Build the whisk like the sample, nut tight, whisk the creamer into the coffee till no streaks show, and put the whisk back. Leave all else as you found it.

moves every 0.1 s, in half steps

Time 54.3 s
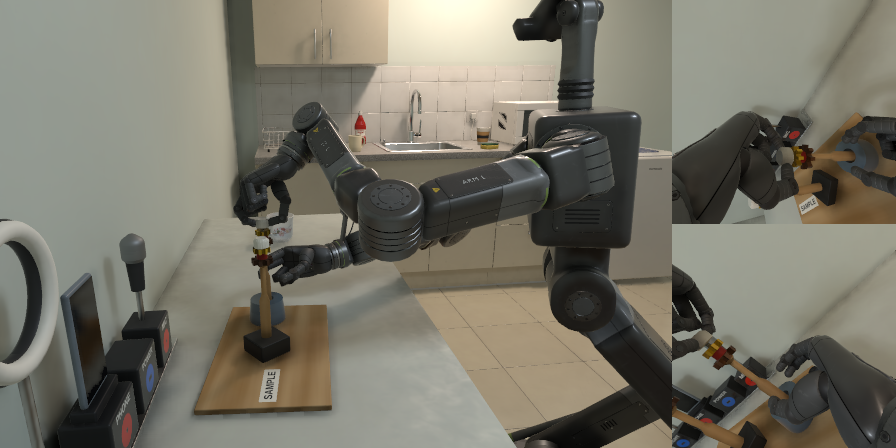C516 R468591474452515413412500548033t515522624i524571625m506571625r490540567l478539560e575587553 L465563465501591458600501503011t518471607i518436609m506455563r490458556l478459551e520547421

R483506464488500505500t500504500i500495500m500495500e502506434 L502498501502500501500t500502500i501498500
R488504476491500504500t500504500i500495500m500495500e504504449 L503498503510500503500t499503500i500498500
R496500486495500503500t500504500i500495500m500495500e504500464 L501498504520500504500t500503500i500498500
R500498494t500504500i500495500m500495500e502500480 L501498502532500503500t499506500i499494499m500501504r500500503l500500502
Rt500504500i500495500m500495500e500500492 L502496501543500504500t499503500i499495499m500501506r500501504l500501503
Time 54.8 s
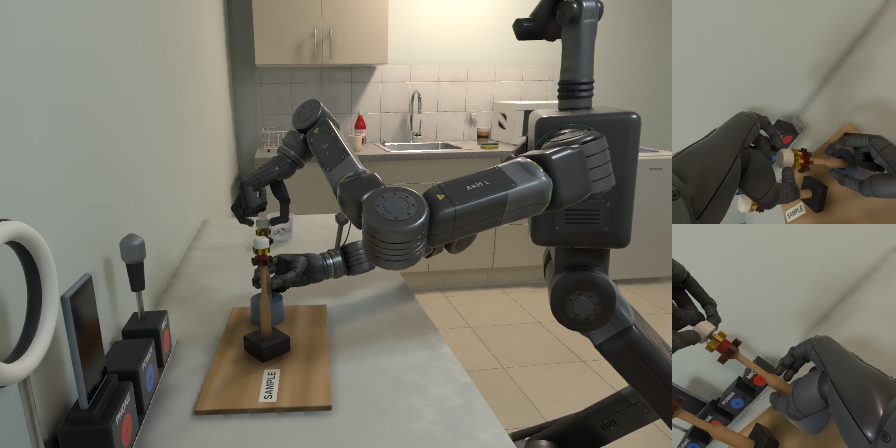C516 R465592469452509412412500548020t515528624i524563626m506563625r490540567l478539560e576588541 L464564466499597474600502503018t517477607i518431608m506456565r490458558l478459552e522549417

Rt500504500i500495500m500495500 L502498499547500503500m500500506r500502508l501502506
Rt500504500i500494500m500495500 L502496499545502502500m500500506r500501506l500501503
Rt500504500i500494500m500495500 L504496501529502500500m500500505
Rt500501499i500499499m500499499 L504496501510500501500m500501504r500500502l500500502
Rt501510497i499496498m500496497r500500498l501500499 Lm500500502r500500502
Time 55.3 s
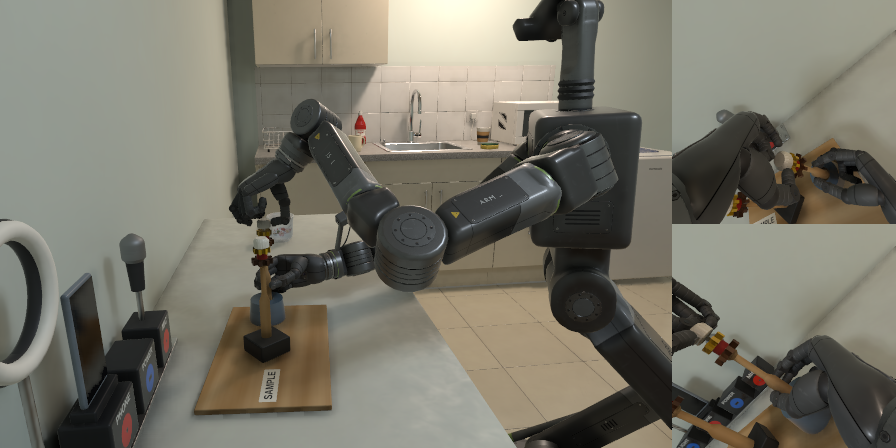C516 R465592469452509413412500548014t515529625i524558626m506559626r490540567l478539560e576588541 L465564467498600500600502503019t517477607i517429608m506457573r490460565l478460557e526555410

Rt502519494i498493497m500492496r500500497l501500497 L501498502m500500501
Rt502524492i498489496m500490495 Ll500500502
Rm499490495r500500497l501500497
Ri498488496m499489495r500500497l501500497
Ll501501501
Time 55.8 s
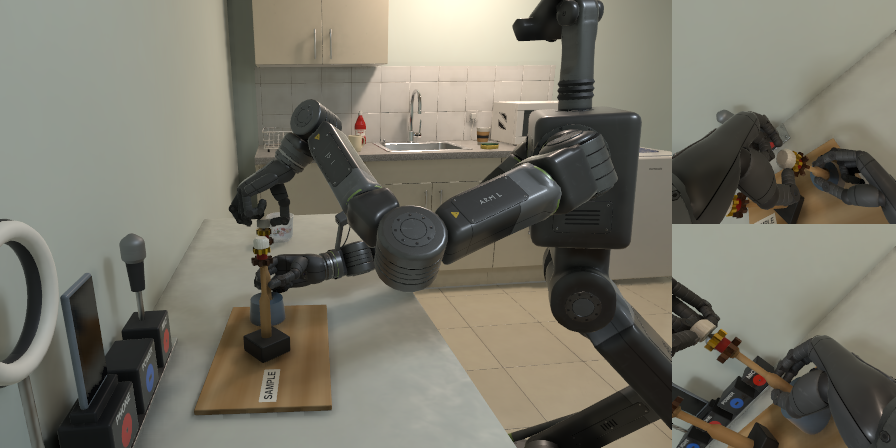C516 R465592469452509413412500548011t515532624i524558625m506559625r491540562l479539555e576588541 L464564467498600500600502503019t517477607i517429608m506456574r490459566l478460559e526555409

Ri498489496r500500497l500500498
Rl500500498
R504496501r500500497l500500498
hold
hold
Rr499501498l500501499 L505496504t500498500i500502500
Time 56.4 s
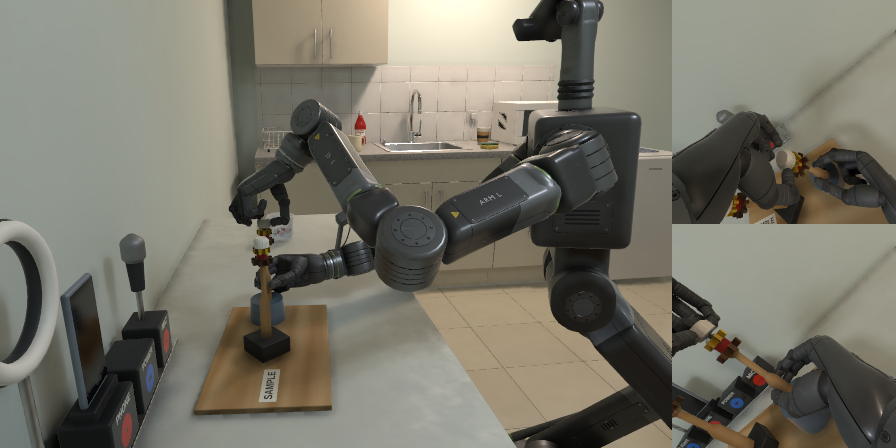C516 R465592469452509413412500548011t515532624i524558625m506559625r491540558l479539553e576588541 L464564467498600500600502503020t517477607i517429608m506456574r490459566l479461560e526555409

L509496507501500498500t500497499i500503499l500500499
Lt501494498i501506498m500500497r500500497l500500498
Lt501491497i501509497l501500497
Rr500502499l500501499 Lt500501501i500499501m500500501r500500501l500500501
R504496501 Lt500504501i499496502
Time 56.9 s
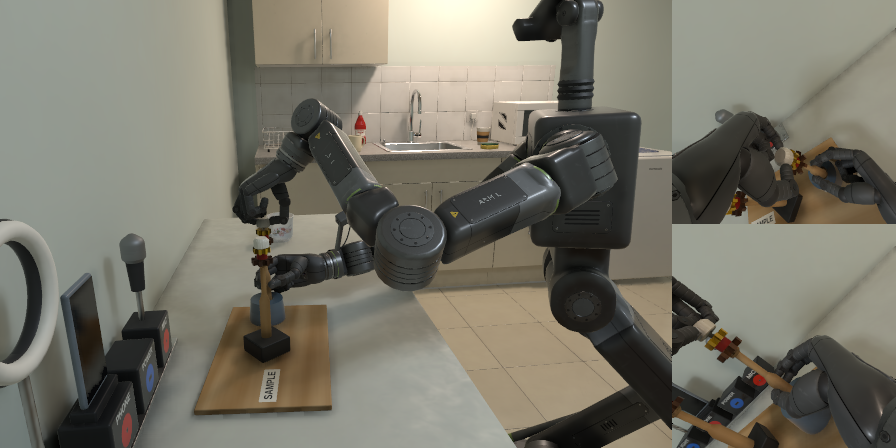C516 R465592469452509413412500548011t515532624i524558625m506559625r490541557l479540551e576588541 L465564468499600500600501503011t517472605i518435606m506457572r491460564l479461558e526555410

Li500499501
Lt500499499i500504499m500500499r500500499l500499499
Lt500495499i501506498m500500497r500500497l501500497
Lm500500497l501500497
Lt500496499i500504499m500500497r500500497l501500497
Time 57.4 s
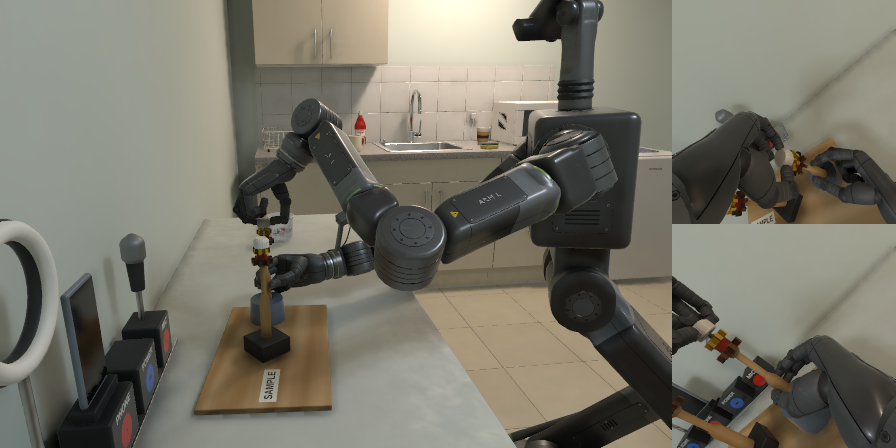C516 R465592469452509413412500548011t515532624i524558625m506559625r490543556l478541551e576588541 L465564468499600500600501503011t517473606i518436606m506456571r491460564l479461557e526555410

Lm500500497r499500497
Lm500500497l500500498
Lt501496499i501504499m500500497r500500497l500500498
Li501505499m500500497l500500498
Lt500497499m500500497r500499497l500499498
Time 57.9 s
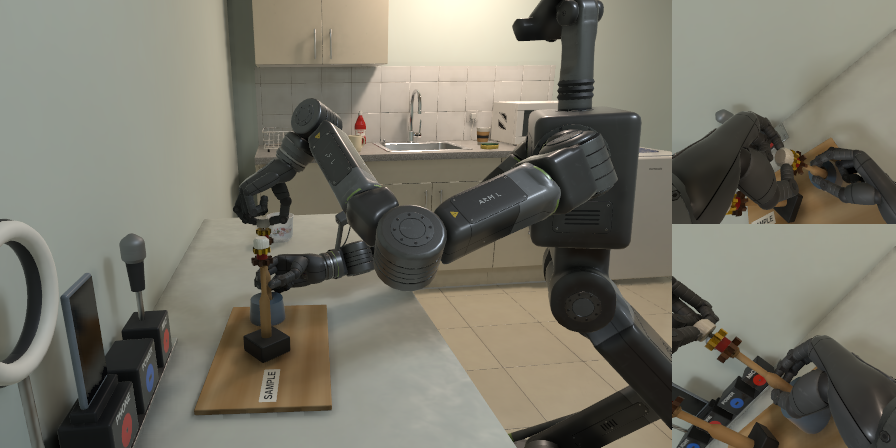C516 R465592469452509413412500548011t515532624i524558625m506559625r490543556l478541551e576588541 L465563468499600500600501503010t518471606i518436607m506456567r490460560l479461554e526555410

Lm500500497l500499498
hold
Lm500499498r500499498l500499499
hold
hold
Rt503522492l500501500 Lr499499499l500499499
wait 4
Li500502499m500500501r500500501l500500501
Lt500502500i500496500m500500502r500501502l500501502
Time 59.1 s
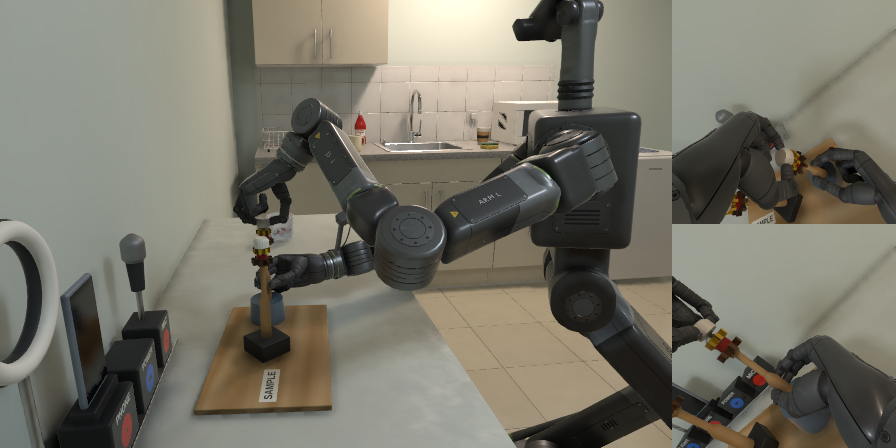C516 R465592469452509413412500548011t515532624i524558625m507559625r490543556l478542551e576588541 L465563468499600500600501503010t518471607i518436608m506455563r490458556l478458551e526555410

Lt501503500i500495500m500500503r500501503
Lm500500503l501501502
Li499498500r500500502
Lt501500500m500500502l501500501
Li499501500r500500501l500500501
Lt501497500i501504500m500500502r500500501
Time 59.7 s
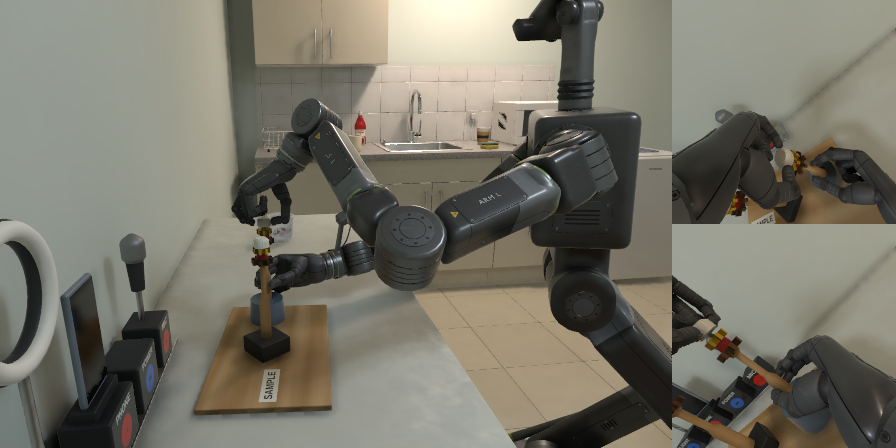C516 R465592469452509413412500548011t516532624i524558625m507559625r490543556l478542551e576588541 L465564468499600500600501503016t519474606i517431608m506455567r490459560l478459554e526555410

Lt500494499i501508499r500500501l500500501
Lt500492498i501509498r500500501
Lt498493498i501507498
Lr500500501l501500501
Lt497494498i502506498
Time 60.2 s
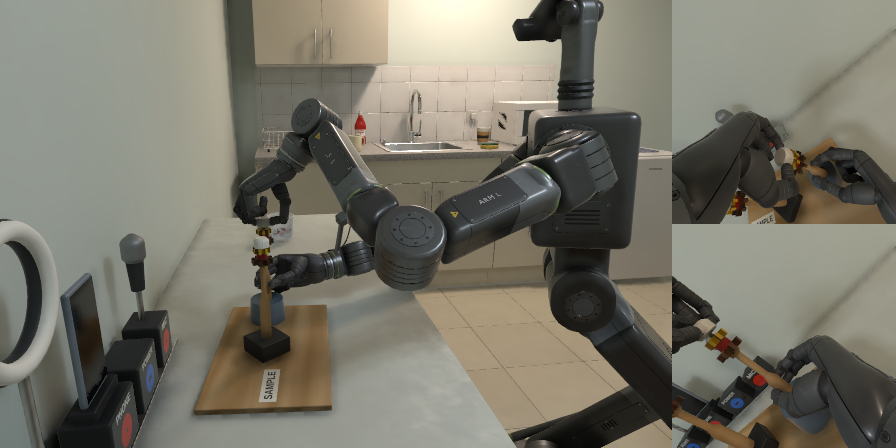C516 R465592469452509413412500548011t516532624i524558625m507559625r490543556l478542551e576588541 L465564468499600500600501503010t518471607i518436608m506455569r490459561l478459555e526555410

Lt496493498i503507498m500500501
Lt496493498i505507497
Lt496492498i505508497
Lt496491498i504509497
Lt497491498i502509497
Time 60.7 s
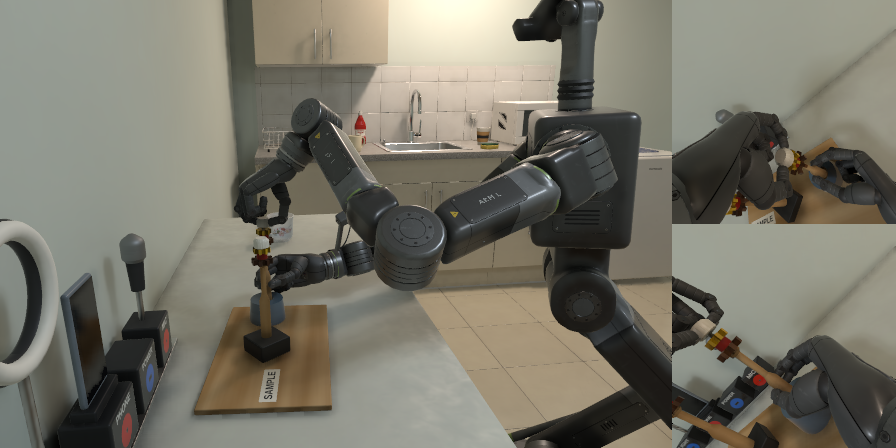C516 R465592469452509413412500548011t516532624i524558625m507559625r490543556l478542551e576588541 L465563468499600500600501503008t510470607i526438608m506455570r490459562l478459556e526555410

Lt499491497
Lt497498499i502501499
Lt496502500i502498500
Lt497503500i502496500
Lt501503500i499495500
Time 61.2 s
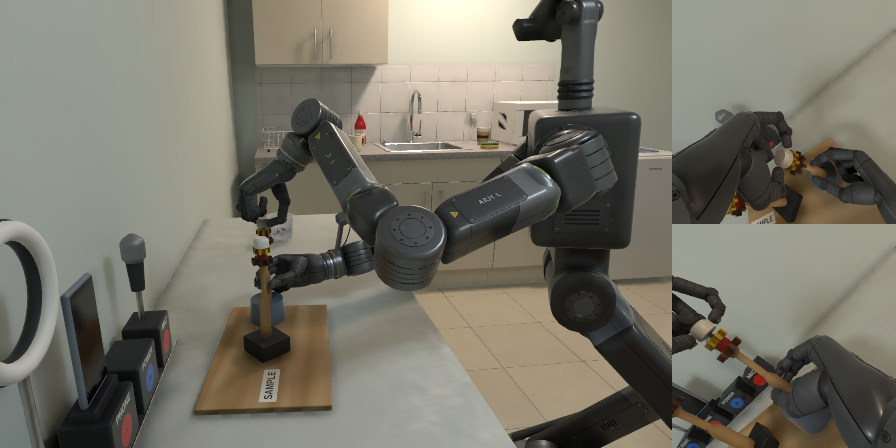C516 R465592469452509413412500548011t516532624i524558625m507559625r490543556l478542551e576588541 L465564468499600500600501503008t503469607i530438608m506455570r490459562l478459556e526555410

R503496503 Lt508504500i493494500
Lt513504500i488495500
Lt513503500i489497500
Lt509499499i494501499
Lt504496499i499506499
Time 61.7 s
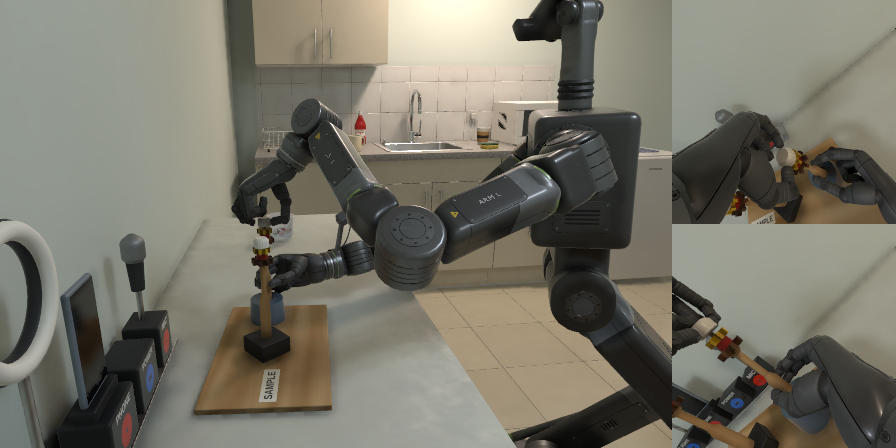C516 R465592469452509413412500548011t516532624i524558625m507559625r490543556l478542551e576588542 L465564468499600500600501503015t518474607i518432608m506455570r490459562l478459556e526555410

Lt501492498i501509498
Lt499492498i501508498
Lt498494498
Lt497494498i501506498
Lt497494498i503506498
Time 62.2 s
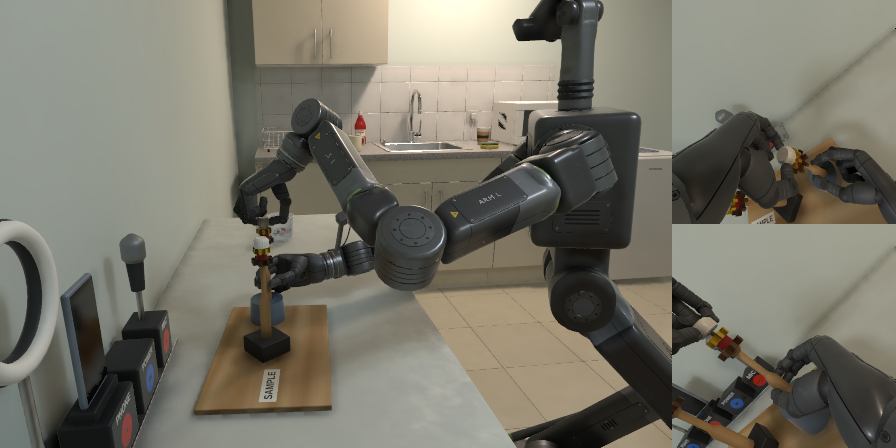C516 R465592470452509413412500548011t516532624i524558626m507559625r490543556l478542551e576588542 L465564468499600500600501503010t517471606i518437607m506455570r490459562l478459556e526555410

Lt496493498i504507498
Lt496492498i505507498
Lt496491498i504508498
Lt497491498i503508497
Lt499491498i501508497
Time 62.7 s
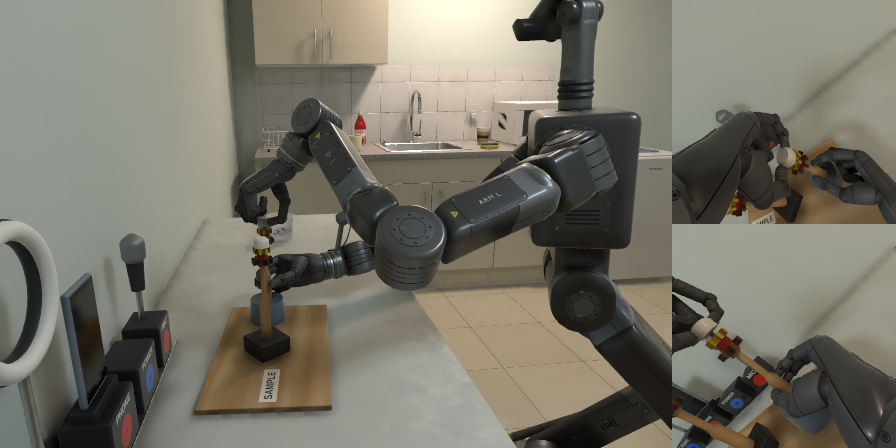C516 R465592469452509413412500548011t516532624i524558625m507559625r490543556l478542551e576588542 L465563468499600500600501503006t508469607i527439608m506455570r490459562l478459556e526555410

Lt497498500i502502499
Lt497501500i502499500
Lt496503500i502497500
Lt499503500i501496500
Lt505504500i496495500
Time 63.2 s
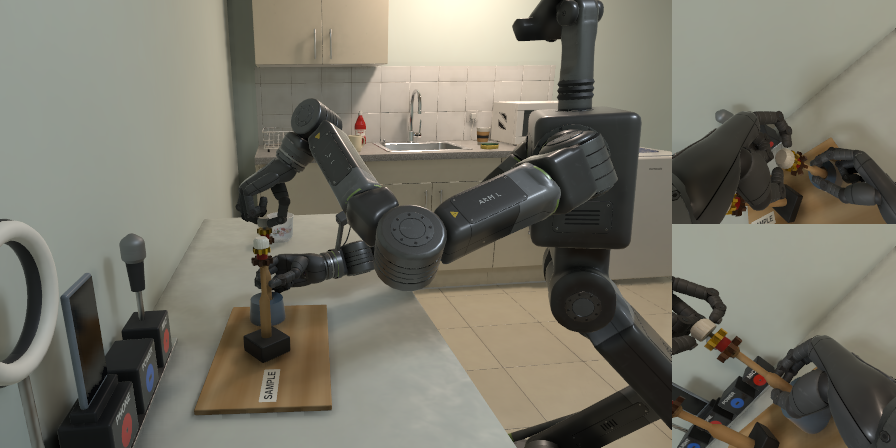C516 R466592469452509413412500548011t516532624i524558625m507559625r490543556l478542551e576588542 L465564468499600500600501503008t503469607i531437608m506455570r490459562l478459556e526555410

Lt512504500i490494500
Lt514504500i487496500
Lt510501499i491499499
Rt503522492i497488495 Lt505497499i497504499
Lt502494498i501508498
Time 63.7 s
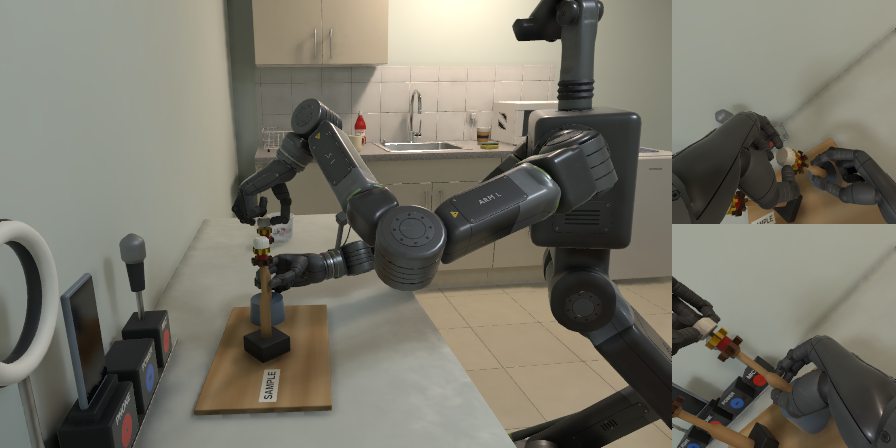C516 R465592469452509413412500548011t516532624i524558625m507559625r490543556l478542551e576588542 L465564468499600500600501503014t518473606i517433607m506455570r490459562l478459556e526555410

Lt501492498i502509498
Lt499493499
Lt498494499
Lt497494498i502506498
Lt496493498i503507498
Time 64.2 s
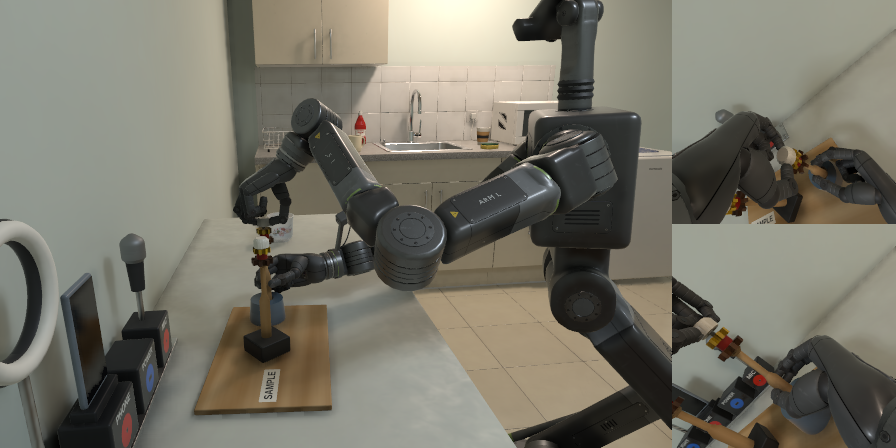C516 R465592469452509413412500548011t516532624i523558625m506559625r490543556l478542551e576588542 L465564468499600500600501503010t517471607i519436608m506455570r490459562l478459556e526555410

Lt495493498i504507498
Lt496492498i504508497
Lt496491498i503508497
Lt498491498i502508497
Lt499491498i500508497
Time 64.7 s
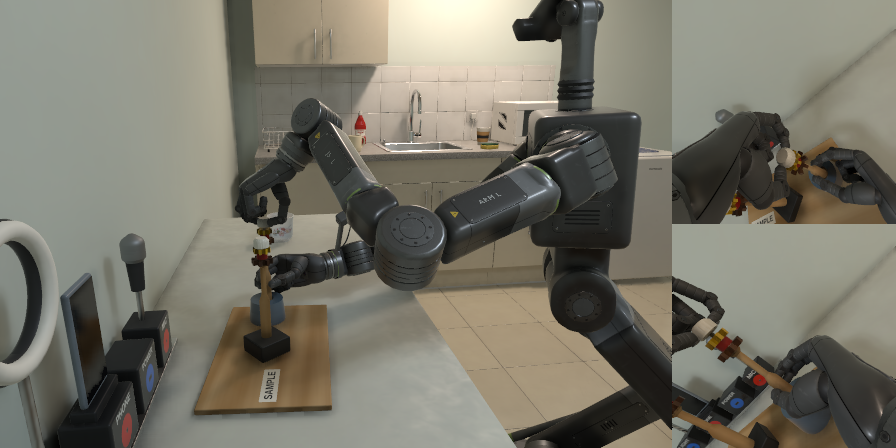C516 R465592469452509413412500548011t516532624i523558625m506559625r490543556l478542551e576588541 L465564468499600500600501503006t507468607i527439608m506455570r490459562l478459556e526555410

Lt498499500i503501500
Lt497503500i503497500
hold
Lt502504500i498495500
L504498501t509504500i492494500
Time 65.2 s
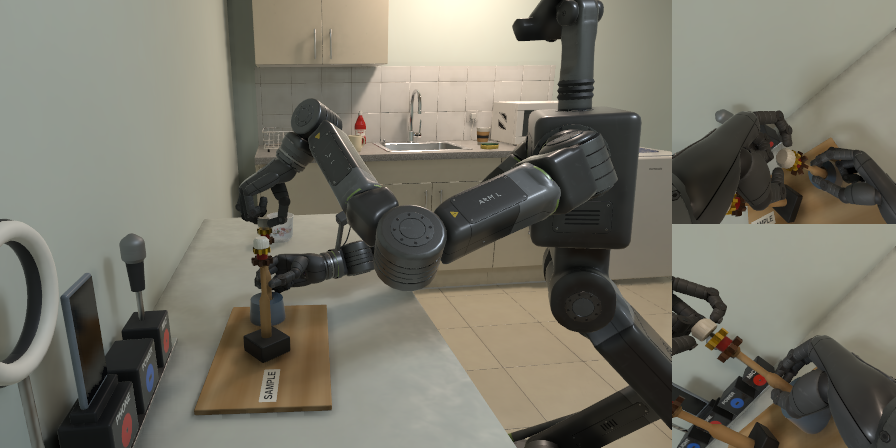C516 R465592469452509413412500548011t516532624i523558625m506559625r490543556l478542551e576588542 L465564468499600500600501503009t504470607i531436608m506455570r490459562l478459556e526555410

Lt514504500i488495500
Lt512502499i489498499
Lt507499499i494502499
Lt503495499i499507499
Lt501492498i501509498
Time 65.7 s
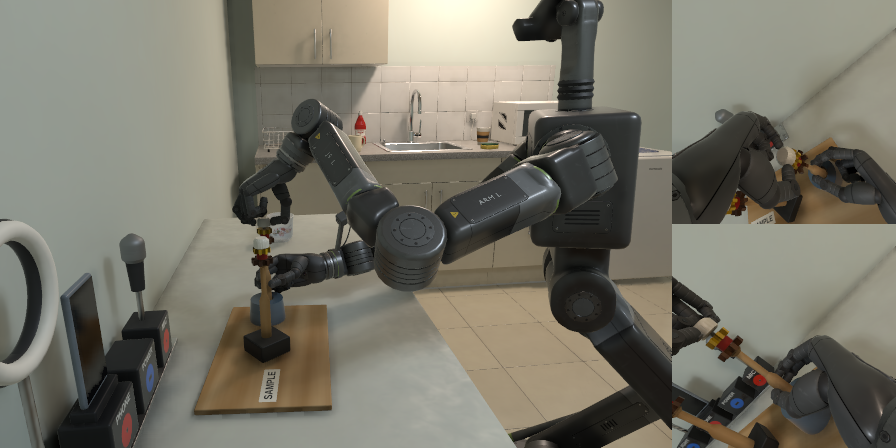C516 R465592469452509413412500548011t516532624i523558625m506559625r490543556l478542551e576588542 L465564468499600500600501503012t519472606i517435607m506455570r490459562l478459556e526555410

Lt499493499
Lt498494499i501506498
Lt497494499i502506498
Lt496494498i503507498
Lt496493498i505507498
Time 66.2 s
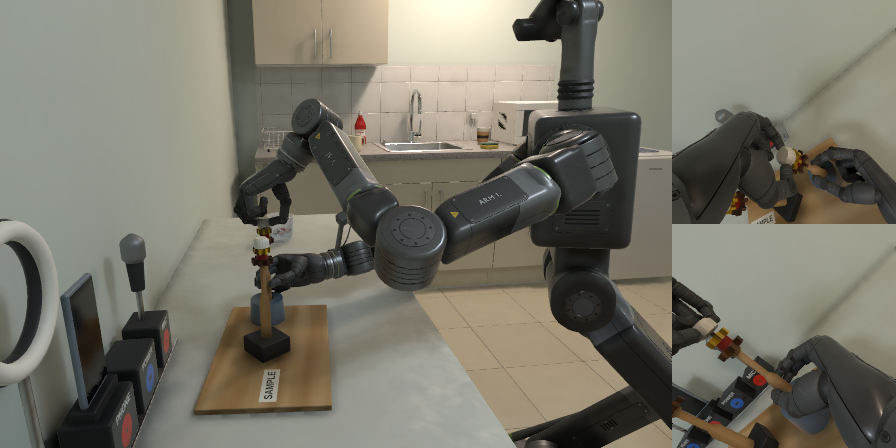C516 R465592469452509413412500548011t516532624i523558625m506559625r490543556l478542551e576588542 L465564468499600500600501503010t516470607i519436608m506455570r490459562l478459556e526555410

Lt496492497i505508497
Lt497491498i504508497
Lt498491498i502508497
Lt499491498i500508497
Lt497499500i502502500
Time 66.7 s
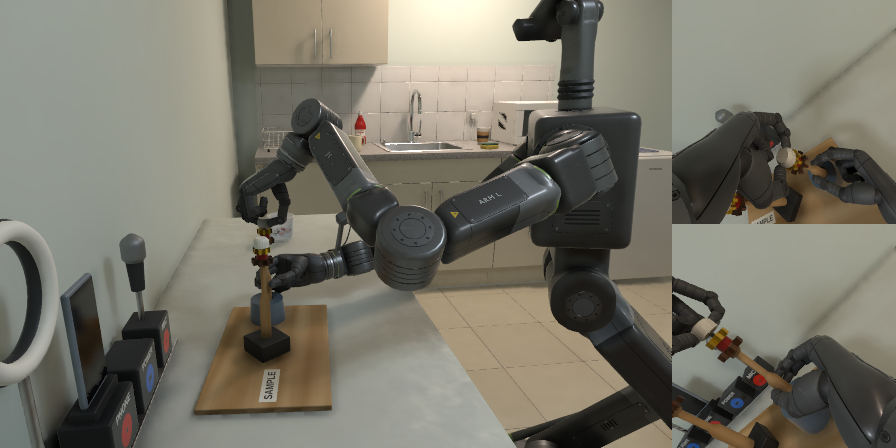C516 R465592469452509413412500548011t516532624i523558625m506559625r490543556l478542551e576588542 L465564468499600500600501503005t507467607i528439608m506455570r490459562l478459556e526555410

Lt497502500i503498500
Lt497503500i503497500
Lt500503499i500496499
L502498501t506504500i494495500
Lt512504500i489495500
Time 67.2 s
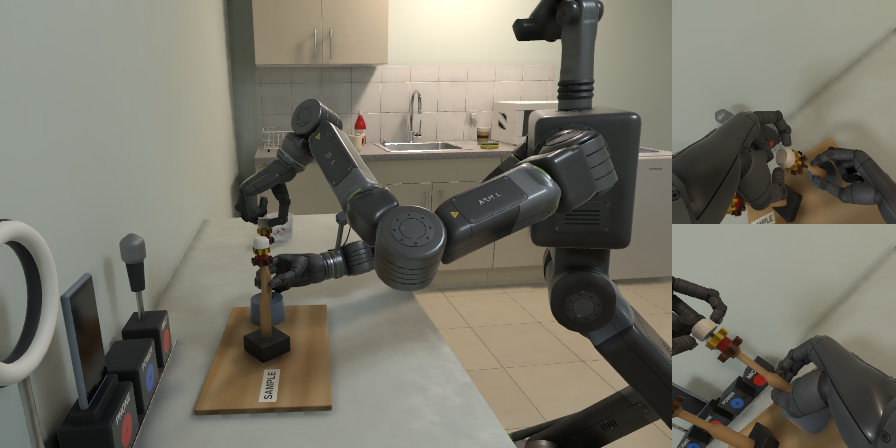C516 R466592469452509413412500548011t516532624i523558625m506559625r490543556l478542551e576588542 L465564468499600500600501503010t506471606i529435608m506455570r490459562l478459556e526555410

Lt514504500i488496500
Lt509501499i492500499
Lt504497499i497505499
Lt501493499i501509498
Lt500492499i501509498
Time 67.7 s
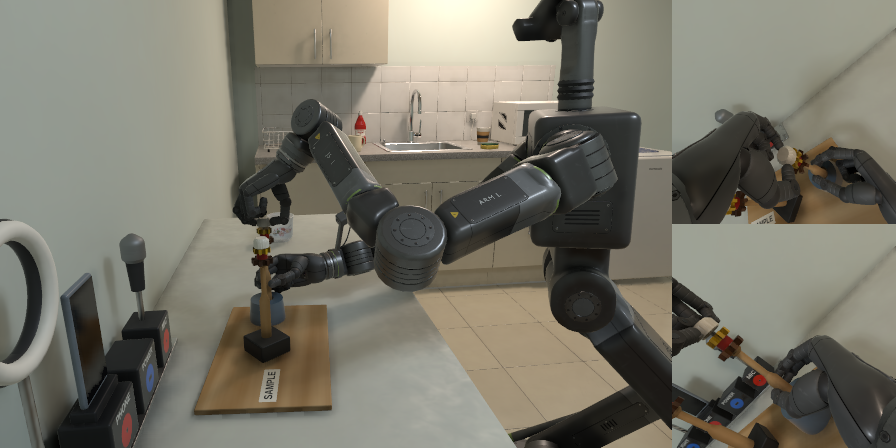C516 R465592470452509413412500548011t516532624i523558625m506559625r490543556l478542551e576588542 L465564468499600500600501503011t519472606i518436607m506455570r490459562l478459556e526555410

Lt499493499
Lt498494498i502505498
Lt497494498i503506498
Lt496493498i504506498
Rt502521492i499489496 Lt495492498i504507498
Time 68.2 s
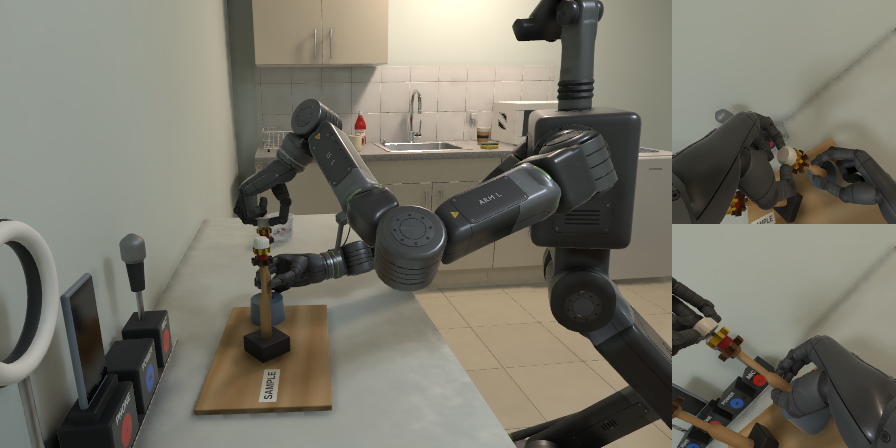C516 R465592470452509413412500548011t516532624i523558625m506559625r490543556l478542551e576588542 L465564468499600500600501503009t515471607i521437608m506455570r490459562l478459556e526555410

Lt496492498i504508497
Lt497491498i503508497
Lt498491498i501508497
Lt500491498
Lt497500500i502499500
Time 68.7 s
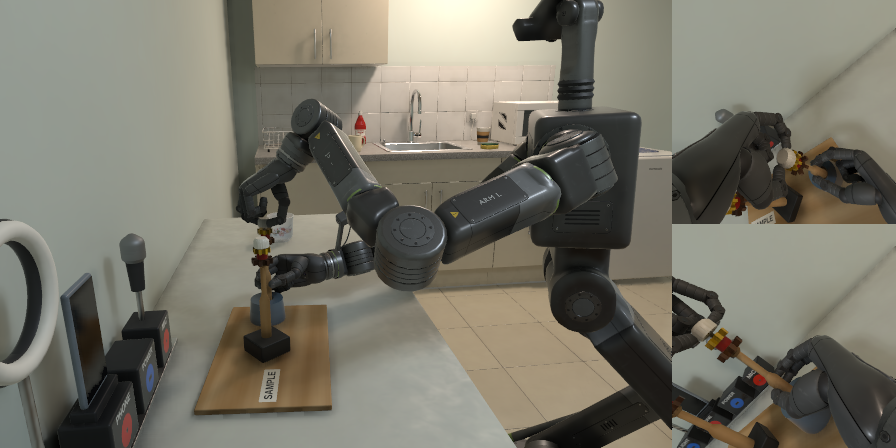C516 R466592469452509413412500548011t516532624i524558625m506559625r490543556l478542551e576588542 L465564468499600500600501503004t506467607i528440608m506455570r490459562l478459556e526555410

Lt497503500i503497500
Lt499504500i503496500
Lt504504500i498495500
Lt510504500i491494500
Lt514504500i487496500
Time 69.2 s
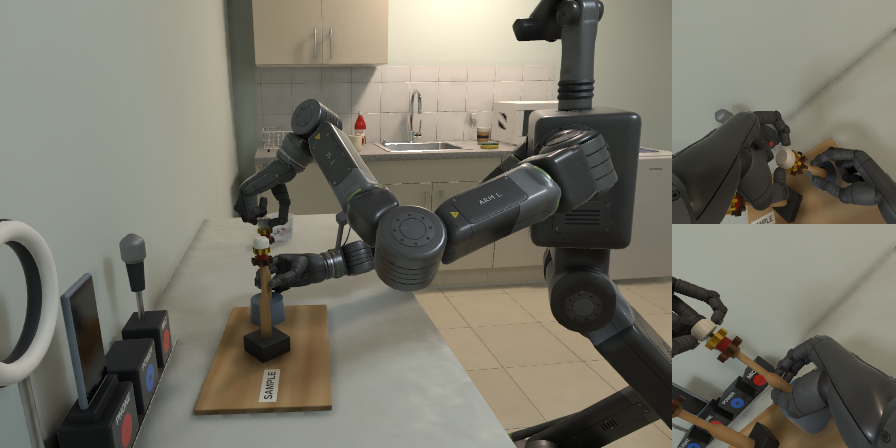C516 R466592469452509413412500548011t516532624i524558625m507559625r490543556l478542551e576588542 L465564468499600500600501503012t508471607i527434608m506455570r490459562l478459556e526555410

Lt511502500
Lt506498499i495503499
Lt502494498i500507498
Lt501492498i501509498
Lt499493499
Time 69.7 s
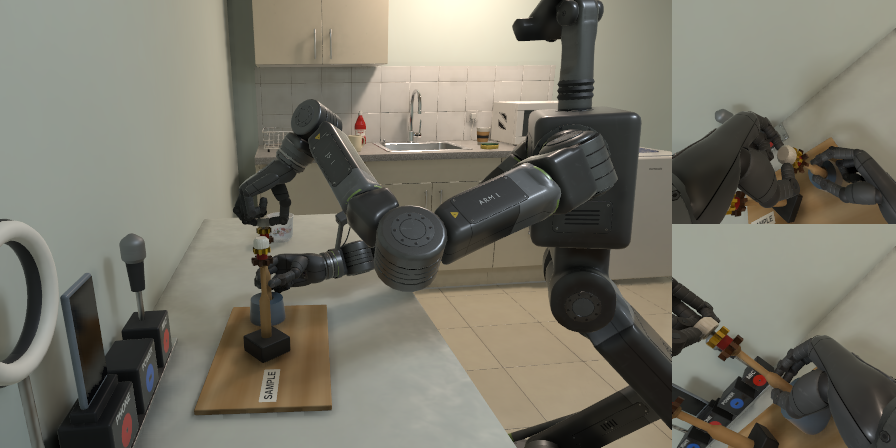C516 R465592470452509413412500548011t516532624i524559625m507559625r490543556l478542551e576588542 L465564468499600500600501503010t519471606i518436607m506455570r490459562l478459556e526555410

Lt498494499
Lt497494498i502506498
Lt496494498i503506498
Lt496493498i505507498
Lt496492498i505507497
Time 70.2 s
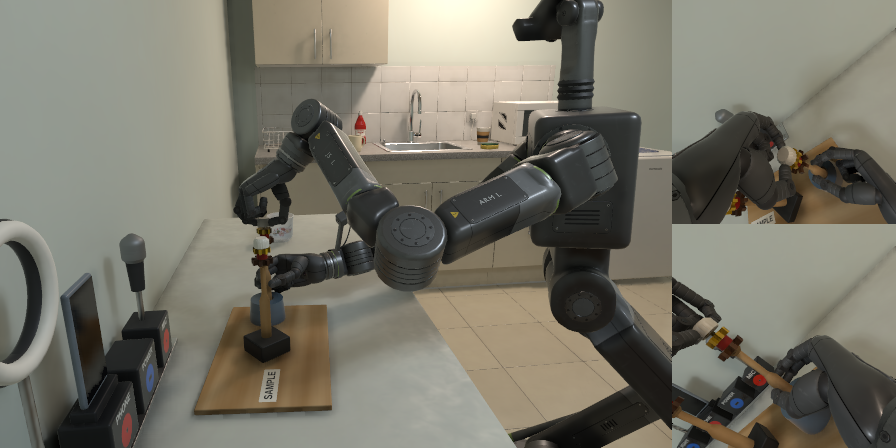C516 R465592469452509413412500548011t516532624i524559625m507559625r490543556l478542551e576588542 L465564468499600500600501503009t514470607i521437608m506455570r490459562l478459556e526555410

Lt496491498i504508497
Lt497491498i502508497
Lt499491498i500508497
Lt498499500i502501500
Lt497503500i503497500
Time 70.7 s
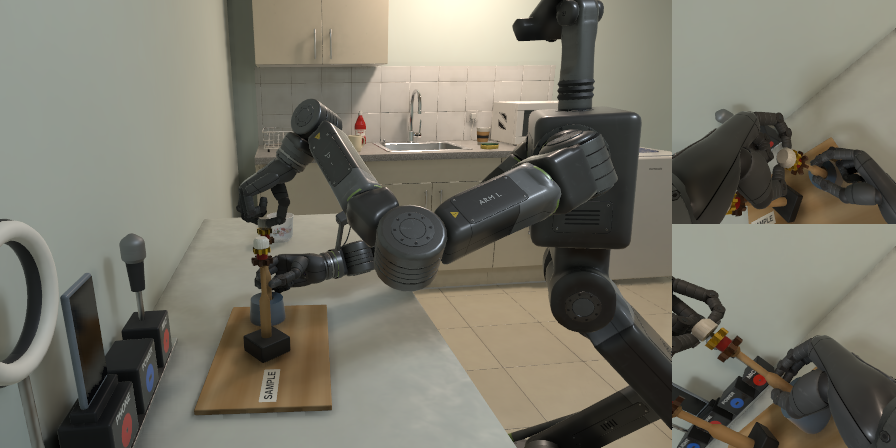C516 R466592469452509413412500548011t516532624i524558625m507559625r490543556l478542551e576588542 L465564468499600500600501503004t506466607i529440608m506455570r490459562l478459556e526555410

Lt497504500
Lt501504500i499496500
Lt508504500i493495500
Lt513504500i488495500
Lt513503500i489497500
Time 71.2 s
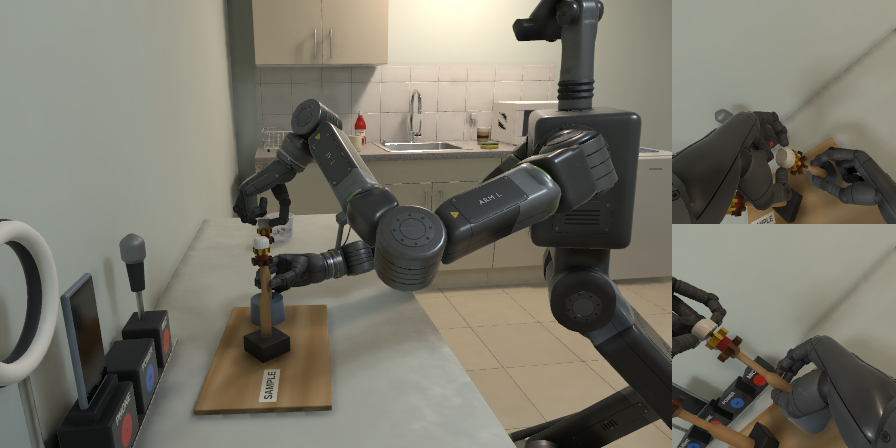C516 R466592469452509413412500548011t516532624i524558625m507559625r490543556l478542551e576588542 L465564468499600500600501503013t511473607i524433608m506455570r490459562l478459556e526555410

Lt508500499i493501499
Lt503496499i498505499
Lt501492498i501509498
Lt499492499i502508498
Li501506498
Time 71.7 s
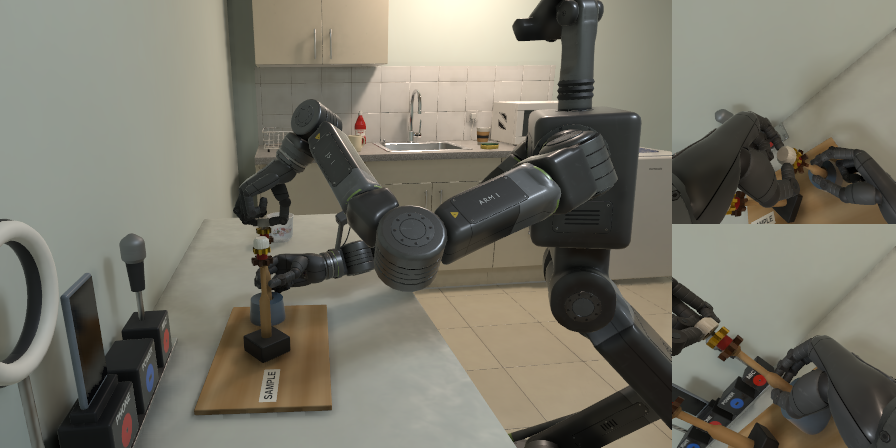C516 R465592470452509413412500548011t516532624i524558625m507559625r490543556l478542551e576588542 L465564468499600500600501503010t519471606i518436608m506455570r490459562l478459556e526555410

Lt497494498
Lt497494498i503506498
Lt496493497i504507497
Lt496492498i505507497
Lt496492498i504508497
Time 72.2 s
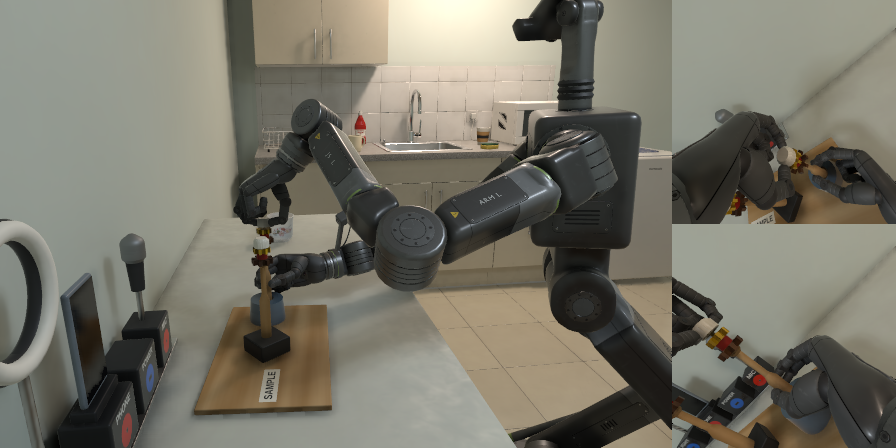C516 R465592469452509413412500548011t516532624i524558625m507559625r490543556l478542551e576588542 L465564468499600500600501503009t513470607i523437608m506455570r490459562l478459556e526555410

Lt497491498i503509497
Lt498491498
Lt497498500i502502500
Lt497501500i502498500
Lt497504500i503496500
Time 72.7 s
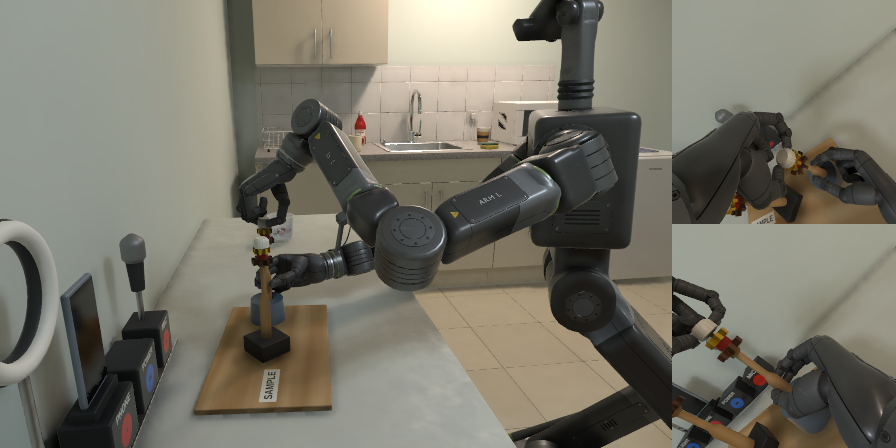C516 R466592469452509413412500548011t516532624i524558625m507559625r490543556l478542551e576588542 L465564468499600500600501503005t505467607i529440608m506455570r490459562l478459556e526555410

Lt499504500i501496500
Lt505504500i496495500
Lt512504500i490495500
Lt514503500i488496500
Lt510501499i491499499
